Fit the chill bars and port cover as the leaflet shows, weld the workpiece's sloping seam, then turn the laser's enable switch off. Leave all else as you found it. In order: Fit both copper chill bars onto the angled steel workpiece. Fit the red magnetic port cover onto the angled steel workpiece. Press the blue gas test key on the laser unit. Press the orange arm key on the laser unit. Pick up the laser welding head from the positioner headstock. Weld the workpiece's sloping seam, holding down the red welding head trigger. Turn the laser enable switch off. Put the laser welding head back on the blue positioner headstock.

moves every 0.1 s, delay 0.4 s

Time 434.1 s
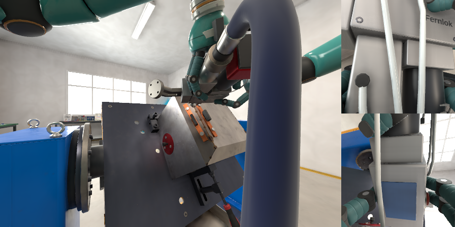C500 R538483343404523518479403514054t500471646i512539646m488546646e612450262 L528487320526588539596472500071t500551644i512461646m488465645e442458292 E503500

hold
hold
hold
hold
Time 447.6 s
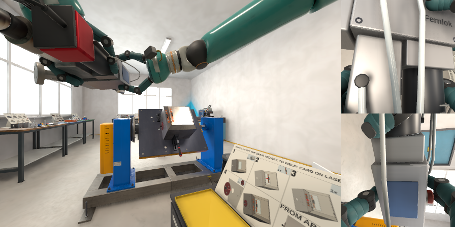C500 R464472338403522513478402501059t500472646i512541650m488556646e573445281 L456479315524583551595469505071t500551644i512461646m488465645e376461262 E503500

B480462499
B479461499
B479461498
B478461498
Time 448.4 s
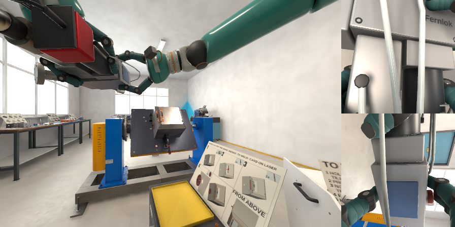C500 R464472338403522513478402501059t500472646i512541650m488556646e572445281 L456479315524583551595469505071t500551644i512461646m488464645e376461262 E503500

B479460499
B478461498
B479461498
B479462498
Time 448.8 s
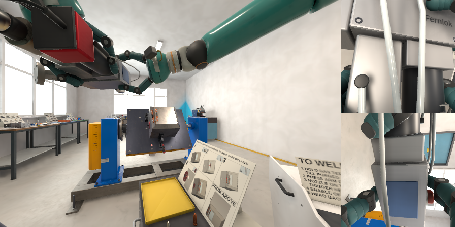C500 R464472338403522513478402501059t500472646i512541650m488556646e572445281 L456479315524583551595469505071t500551644i512461646m488464645e376461262 E503500

B480463499
B480464499
B481464498
B482466498
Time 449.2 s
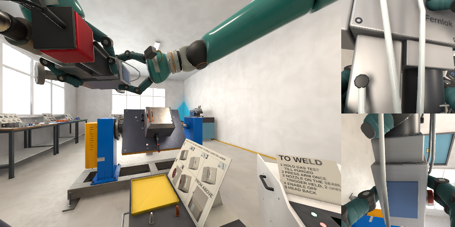C500 R464472338403522513478402501059t500472646i512541650m488556646e572445281 L456479315524583551595469505071t500551644i512461646m488464645e376461262 E503500

B482467499
B483468499
B484470499
B485472499
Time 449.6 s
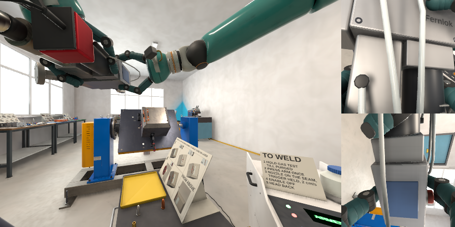C500 R464472338403522513478402501059t500472646i512541650m488556646e573445281 L456479315524583551595469505071t500551644i512461646m488464645e376461262 E503500

B485474499
B486476498
B488477499
B489479499
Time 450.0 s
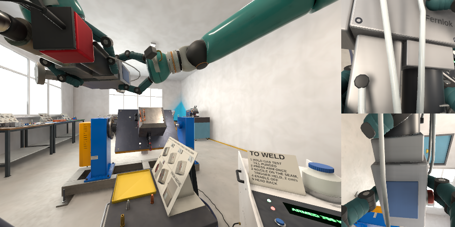C500 R464472338403522513478402501059t500472646i512541650m488556646e573445281 L456479315524583551595469504071t500551644i512461646m488464645e376461262 E503500

B490481499
B491484499
B492486500
B494488500
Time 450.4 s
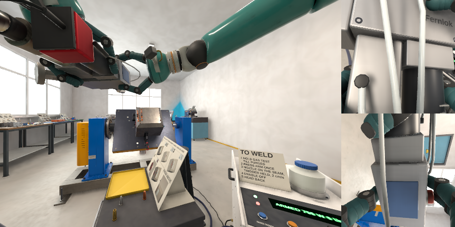C500 R464472338403522513478402501059t500472646i512541650m488556646e573445281 L456479315524583551595469504071t500551644i512461646m488464645e377461261 E503500

B495490499
B496493499
B497495500
hold
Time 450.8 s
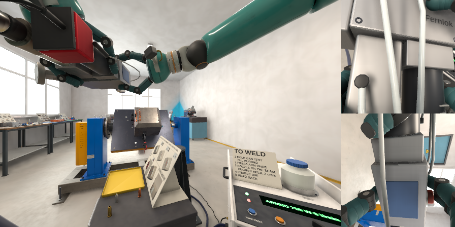C500 R464472338403522513478402501059t500472646i512541650m488556646e574445281 L456479315524583551595469504071t500551644i512461646m488464645e377461261 E503500

hold
hold
hold
hold
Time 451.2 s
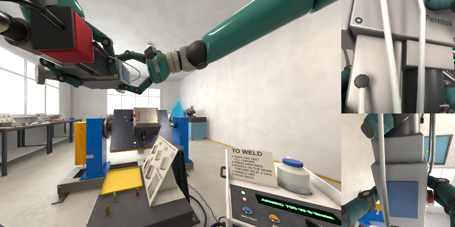C500 R464472338403522513478402501059t500472646i512541650m488556646e574445280 L456479315524583551595469504071t500551644i512461646m488464645e378461261 E503500

hold
hold
hold
E493503
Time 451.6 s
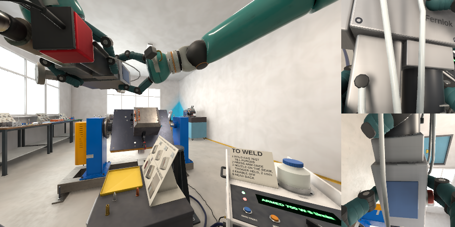C500 R464472338403522513478402502059t500472646i512541650m488556646e575445280 L456479315524583551595469504071t500551644i512461646m488464645e378461260 E503500

E472510
E443520
E421528
E419528
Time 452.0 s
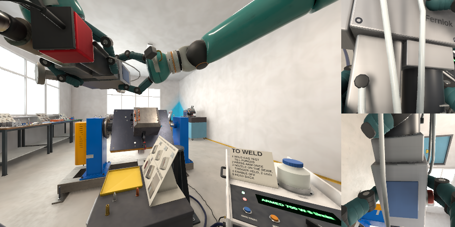C500 R464472338403522513478402501059t500472646i512541650m488556646e574445280 L456479315524583551595469504071t500551644i512461646m488464645e378461260 E503500

E440521
hold
hold
hold
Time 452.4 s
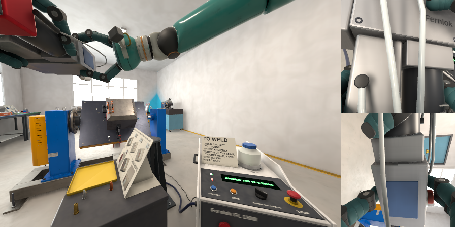C505 R439470325403522490478402496059t500472646i512541650m488556646e560443296 L437477302512583555591469527071t500551644i512461646m488464645e374459230 E489505

hold
hold
hold
hold
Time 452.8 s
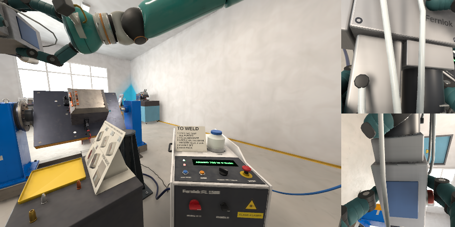C508 R424469314406522475479402493059t500472646i512541650m488556646e549441304 L426476290503583556586469541071t500551644i512461646m488464645e375458210 E480508

R502506499500500499500 L501497498e499505507
R501517500499500498500e501515510 L501506500497500501500e498514514
R500527501498500498500e503525517 L501516501e496523519
R501529501e504528519 L501519500e495528519
R502527498e505527516 L502519498e495530518
R502517496e504519511 L502510496e497522515
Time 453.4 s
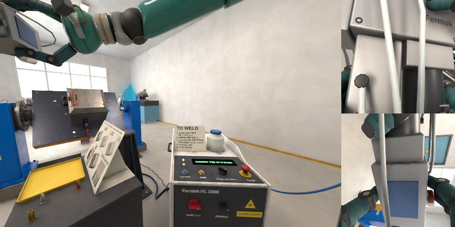C508 R424470314406522474479402493059t500472645i512542650m488556646e548441305 L426477291503583556586469541071t500551644i512461646m488464645e375458210 E480508

R503514495e503515509 L503507495e498520515
R502516495e503517507 L502509495e498522516
R502517496502499499500e502519507 L502510496e499523516
R502516496e502517505 L502510496e500523515
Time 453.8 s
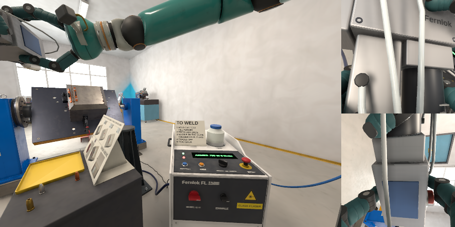C508 R423472316406522474478403496059t500472645i512542650m488556646e550443313 L425478292504584554586469541071t500551644i512461646m488464645e372460216 E480508

R502513496502500500500e502514503 L502508496e500520514
R502513496e502514502 L502507496500500503500e501520514
R503511496e502513501 L502504495e502520516
R502505496502499499500e501507500 L502498496500499503500e501515514
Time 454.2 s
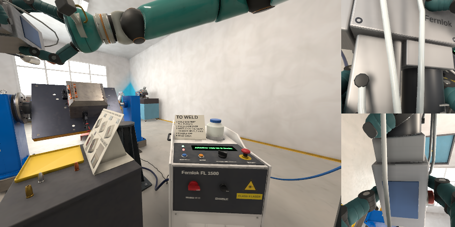C508 R423468317406523474478403495059t500472645i512542650m488556646e551440318 L425473293504584555586469541071t500551644i512461646m488464645e370459222 E480508

R502498497e501500499
R502497497501500500500e501497499 L501491497
Re499497499
hold
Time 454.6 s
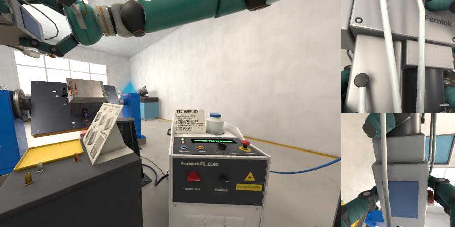C508 R423462318406522474479402494059t500472645i512542650m488556646e551437322 L424468294503583556586469541071t500551644i512461646m488464645e369459228 E480508

hold
hold
hold
hold
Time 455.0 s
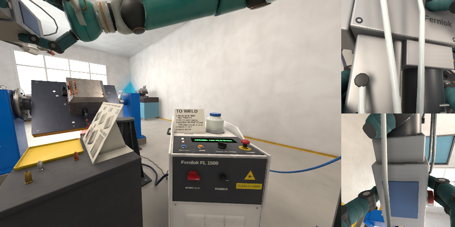C508 R423461318406522474479402493059t500472645i512542650m488556646e551437322 L425467294502582556586469541071t500551644i512461646m488464645e369460229 E480508

hold
hold
hold
hold
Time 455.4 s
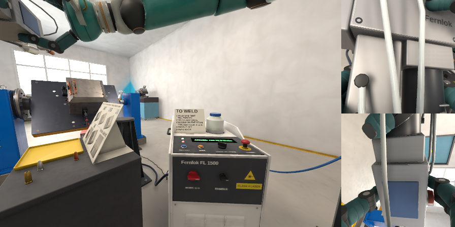C508 R423461318406522474479402493059t500472645i512542650m488556646e551437322 L425468294502583556586469541071t500551644i512461646m488464645e369460229 E480508

hold
hold
hold
hold
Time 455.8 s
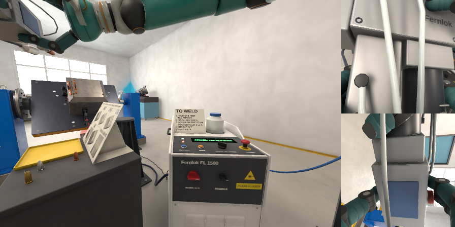C508 R423461318406522474479402493059t500472645i512542650m488556646e551437321 L425468294502583556586469541071t500551644i512461646m488464645e369460229 E480508

hold
hold
hold
hold
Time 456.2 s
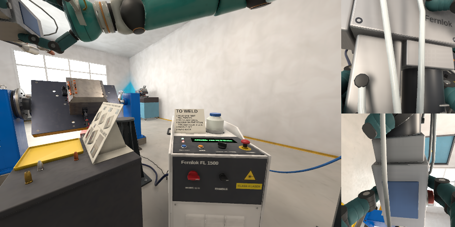C508 R423461318406522474479402493059t500472645i512542650m488556646e551437321 L425468294502583556586469541071t500551644i512461646m488464645e369460229 E480508

hold
hold
hold
hold
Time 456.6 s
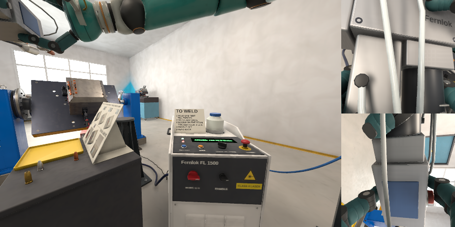C508 R423461318406522474479402493059t500472645i512542650m488556646e551437321 L425468294502583556586469541071t500551644i512461646m488464645e369460229 E480508

hold
hold
hold
hold
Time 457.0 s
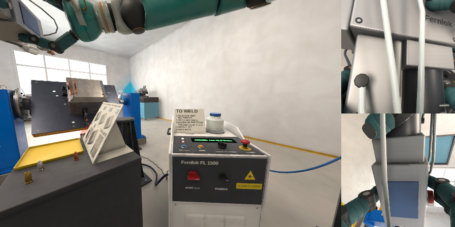C508 R423461318406522474479402493059t500472645i512542650m488556646e551437321 L425468294502583556586469541071t500551644i512461646m488464645e369460229 E480508

hold
Rt500487500i500511500m500500501
Rt500476501i500517499
Rt500477500i500519498
R501500500t500477498i500510498
Rt500490499i500499500 L501494497499500501500
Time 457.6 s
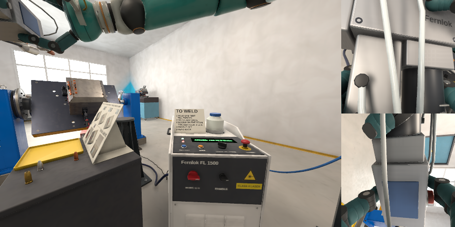C508 R423461318406522474479402493059t500472645i512542650m488556646e551437322 L425468294502583556586469541071t500551644i512461646m488464645e369460229 E480508

Rt500498500i500494501
Rt500503500i500494501
hold
Ri500498500
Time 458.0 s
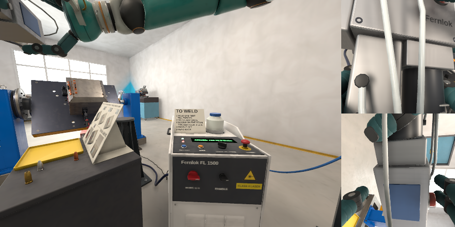C508 R423462317406523474479403493093t500447646i512559649m488556647e551437321 L425468294502583556586470541071t500551644i512461646m488464645e369460230 E480508

hold
hold
hold
hold
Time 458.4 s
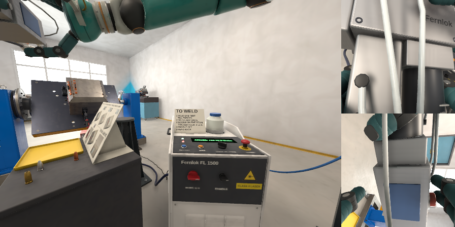C508 R423462317406523474478403493091t500446645i512553650m488556647e551437321 L425468294502583556586470541071t500551644i512461646m488464645e369460230 E480508

hold
R502499499
hold
R502499499
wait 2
R507498500
R513496502
R520494504
R525493505i500501498
R528493507500500501500
R530494507500501501500i500502498
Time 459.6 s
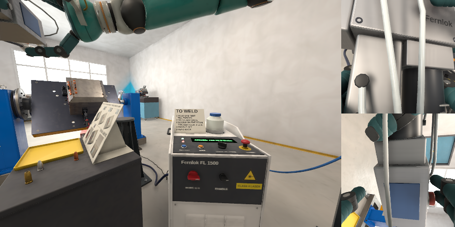C508 R424462317406523474478403493091t500446645i512552650m488556647e552437321 L425468294502583556586470541071t500551644i512461646m488464645e369460230 E480508

R536498508500503501500t500501500i500501498
R543502509500506500500
R546507510500507500500i500501499
R545511510501508501500
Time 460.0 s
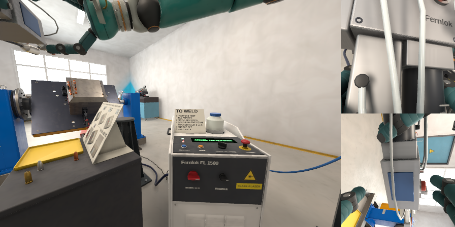C508 R434459320406522475479402493091t500446645i512553649m488556647e562435321 L425468294502583556586470541071t500551644i512461646m488464645e369460230 E480508

R544519510501510501500
R543525509500512501500
R542530508500513501500
R540532508500513501500
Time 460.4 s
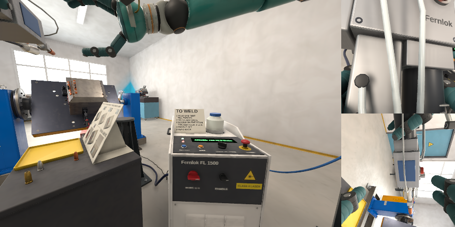C508 R451460325404521482479402495091t500446645i512554647m488556647e580436317 L425468294502583556586470541071t500551644i512461646m488464645e369460230 E480508

R533527507501511500500
R525521505501508500500
R520518504500507500500
R520517504500507501500
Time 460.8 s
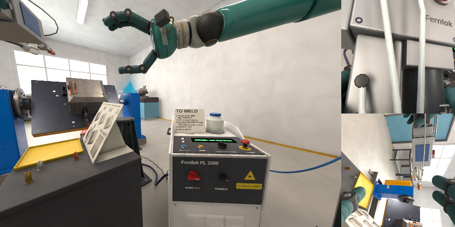C508 R470471330402520500480402498091t500446645i512554647m488556647e599445312 L425468294502583556586470541071t500551644i512461646m488464645e369460230 E480508

R520516503500507501500
R520517504500507501500
R520517504500506501500
R520517504500506500500
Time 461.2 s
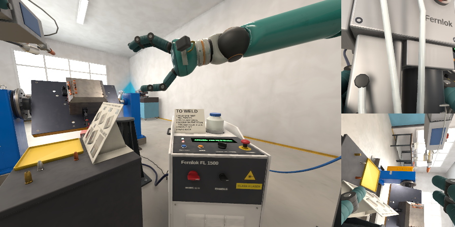C508 R482482333403520514480402500091t500446645i512554647m488556647e610455306 L425468294502583556586470541071t500551644i512461646m488464645e369460230 E480508

R520518504500507500500
R521519504500508501500
R523519505500508501500
R524520505501508501500
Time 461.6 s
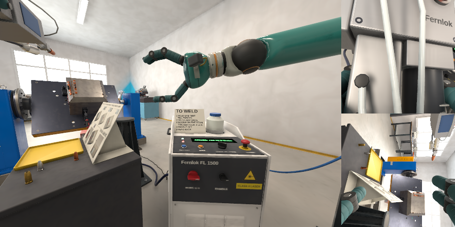C508 R491489336405519523481402502091t500446645i512554647m488556647e617465301 L425468294502583556586470541071t500551644i512461646m488464645e369460230 E480508

R527524506501510501500
R531528507500511501500
R535531507500513501500
R537535508501514501500
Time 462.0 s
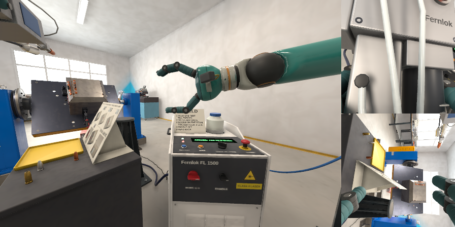C508 R500497338408519534482402504091t500446645i512554647m488556647e623474294 L425468294502583556586470541071t500551644i512461646m488464645e369460230 E480508

R536537507501514501500
R534537506500513501500
R532537505500512501500
R531538504500511501500
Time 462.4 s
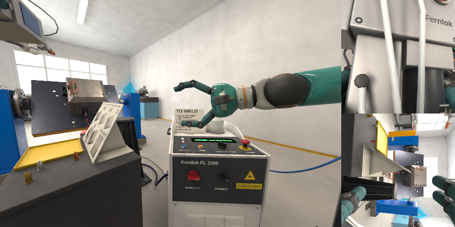C508 R513509342414517548484402506091t500446645i512554647m488556647e630487282 L425468294502583556586470541071t500551644i512461646m488464645e369460230 E480508

R529539503500511501500
R527539502501510500500
R526539502501510500500
R526539501500510501500
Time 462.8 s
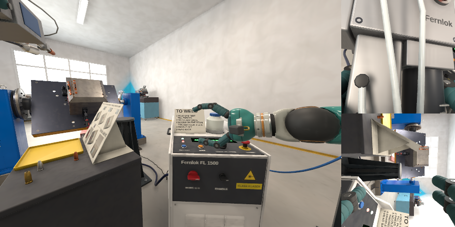C508 R528526345425516564486401509091t500446645i512554647m488556647e632505264 L425468294502583556586470541071t500551644i512461646m488464645e369460230 E480508

R526539501500511501500
R526539502500511501500
R525539502500510501500
R526539502500510500500
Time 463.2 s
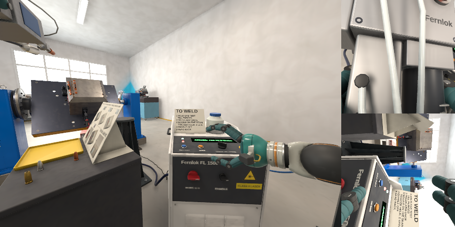C508 R541544346436515575488401510091t500446645i512554647m488556647e627521247 L425468294502583556586470541071t500551644i512461646m488464645e369460230 E480508

R526539502501511500500
R526539502501511500500
R526540502500510501500
R526539502500510501500
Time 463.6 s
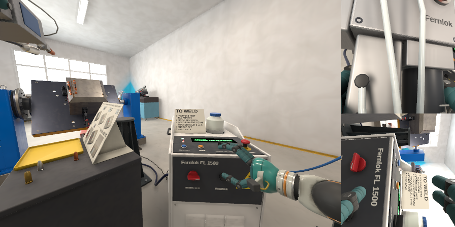C508 R552561347448514584492401512091t500446645i512554647m488556647e615534233 L425468294502583556586470541071t500551644i512461646m488464645e369460230 E480508

R522534501500509500500
R517525501500507500500
R510514500500504500500
R504505499
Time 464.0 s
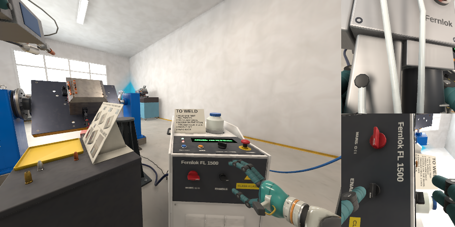C508 R563579348461514591494401512091t500446645i512554647m488556647e599544226 L425468294502583556586470541071t500551644i512461646m488464645e369460230 E480508

R501500500
hold
hold
hold
